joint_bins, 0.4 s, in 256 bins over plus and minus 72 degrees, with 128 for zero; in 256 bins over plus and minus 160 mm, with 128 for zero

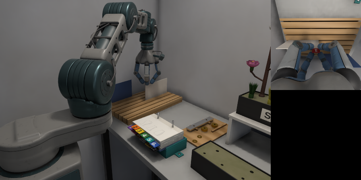R joints 8 -40 49 58 0 73 -105, 654 245 132, 0 0 -100, -73 68 0, 24, tips 0 -22 157, 21 0 157, 0 22 157, -21 0 157. Torso joints 586. Base. Camera 12 -506 471, 56 74 -37, 79 -61 -2

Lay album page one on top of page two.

128 128 128 128 128 128 128 19 128 134 128 123 128 128 128 122 128 133 128 128 128 128 128 128
